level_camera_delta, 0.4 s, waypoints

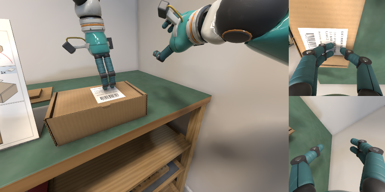R 58 -10 397, -33 12 94, 42 -87 26, 69, tips 0 -44 145, 12 43 147, -12 43 146. L -124 118 354, 8 100 4, -51 0 86, 15, tips 0 17 145, 12 -16 146, -12 -16 146. Base. Head -20 25. Camera 1060, 0 42 91, 100 0 0

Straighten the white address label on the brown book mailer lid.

R500502500499500501501t500500500i500501500m500500500 L515495475500500500501t500501500i500500500m500501500 B500500500
